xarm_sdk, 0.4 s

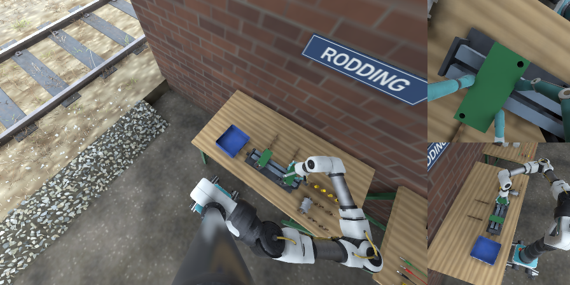R 452 -284 138, 0 0 -100, 0 100 0, 58, tips 0 -46 201, 26 16 200, -26 16 200. Base. Camera 22 24 1120, 29 23 -93, 61 -79 -1
arm.set_servo_cartesian([452.4, -284.5, 138.1, -179.9, -0.2, 179.9])
arm.set_gripper_position(283)
arm.move_thumb(0.0, -45.9, 201.0)
arm.move_index(25.5, 16.1, 200.3)
arm.move_middle(-25.6, 16.3, 200.0)
base.move(0.0, 0.0, 0.0)

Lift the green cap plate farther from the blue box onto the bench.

arm.set_servo_cartesian([461.6, -285.1, 157.0, -180.0, -0.2, 186.8])
arm.set_gripper_position(210)
arm.move_thumb(0.0, -6.1, 193.2)
arm.move_index(11.5, -13.3, 192.0)
arm.move_middle(-11.0, -13.9, 191.3)
base.move(-0.2, -0.2, 0.0)
